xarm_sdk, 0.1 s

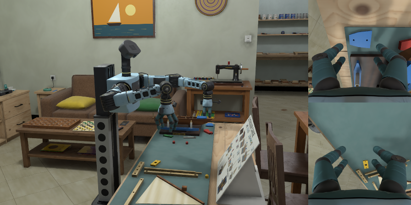R 406 -447 159, 1 2 -100, 89 -45 0, 61, tips 19 -39 131, 19 38 131, -19 39 131, -19 -39 131. L 598 110 68, 0 0 -100, 0 -100 0, 74, tips 19 45 131, 19 -45 131, -19 -45 131, -19 45 131. Base. Camera 694 -2080 687, -21 95 -23, 98 21 -2
right.set_servo_cartesian([406.2, -447.1, 158.6, -179.9, -1.1, 63.5])
right.set_gripper_position(462)
right.move_thumb(18.5, -38.7, 131.4)
right.move_index(18.6, 38.1, 130.6)
right.move_middle(-18.6, 38.7, 131.0)
right.move_ring(-18.6, -39.0, 131.1)
left.set_servo_cartesian([598.0, 109.8, 68.0, -180.0, 0.2, -0.3])
left.set_gripper_position(561)
left.move_thumb(18.8, 44.9, 130.8)
left.move_index(18.6, -45.0, 131.4)
left.move_middle(-18.6, -44.8, 131.2)
left.move_ring(-18.6, 44.8, 130.9)
base.move(0.0, 0.0, 0.0)

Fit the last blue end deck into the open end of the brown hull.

right.set_servo_cartesian([382.6, -516.8, 157.5, -179.8, -0.1, 71.0])
right.set_gripper_position(464)
right.move_index(18.6, 38.5, 130.6)
right.move_middle(-18.6, 39.2, 131.0)
right.move_ring(-18.6, -38.9, 131.1)
left.set_servo_cartesian([598.2, 109.8, 68.3, -180.0, 0.1, -0.3])
left.set_gripper_position(566)
left.move_thumb(18.8, 45.4, 131.6)
left.move_index(18.6, -45.3, 131.4)
left.move_middle(-18.6, -45.4, 131.1)
left.move_ring(-18.6, 45.1, 130.9)
